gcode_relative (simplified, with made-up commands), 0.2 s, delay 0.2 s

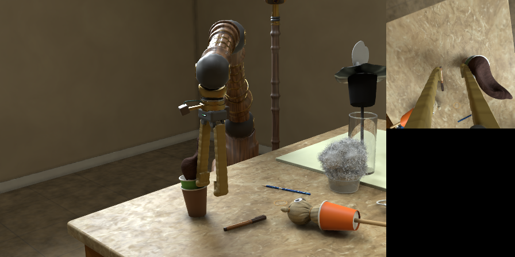R 1106 -96 125, 3 -4 -100, -81 -58 0, 70. Camera 2512 -34 669, -96 -7 -26, -7 100 -4

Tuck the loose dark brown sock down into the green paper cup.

G91 G1 X5.1 Y3.3 Z-0.5 A0.0 B0.0 C0.0 S69.8
